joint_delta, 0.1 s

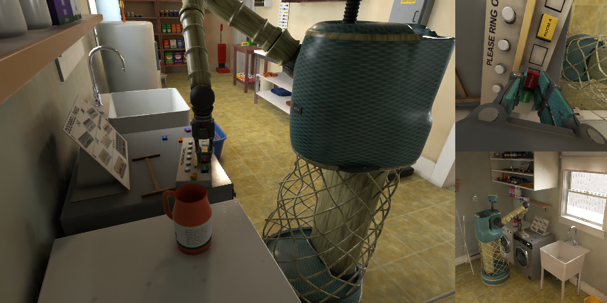R joints 128 22 38 129 102 43 9, 537 -68 71, 0 -1 -100, -97 23 0, 23. Torso joints 669. Base. Camera 718 813 573, -26 -84 -47, -96 29 1

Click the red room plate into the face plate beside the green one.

R499499499500498499502477 B500500500
